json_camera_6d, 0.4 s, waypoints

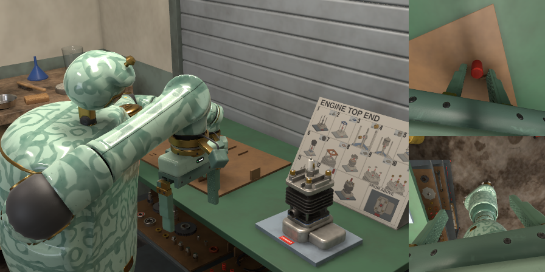R -23 134 963, 3 93 38, -65 30 -70, 110. L 22 122 1781, 3 93 38, -99 8 -11, 36. Base. Camera 833, -3 -93 -38
{"right": {"position": [-0.023, 0.134, 0.963], "rotation": [0.758, 0.227, -0.611, -0.652, 0.303, -0.695], "gripper": 0.110}, "left": {"position": [0.022, 0.122, 1.781], "rotation": [0.128, 0.371, -0.920, -0.991, 0.075, -0.108], "gripper": 0.036}, "base": [0.000, 0.000, 0.000]}

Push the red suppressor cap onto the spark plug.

{"right": {"position": [-0.023, 0.134, 0.963], "rotation": [0.758, 0.227, -0.611, -0.652, 0.303, -0.695], "gripper": 0.110}, "left": {"position": [0.023, 0.133, 1.785], "rotation": [0.127, 0.372, -0.919, -0.991, 0.077, -0.106], "gripper": 0.036}, "base": [0.000, 0.000, 0.000]}
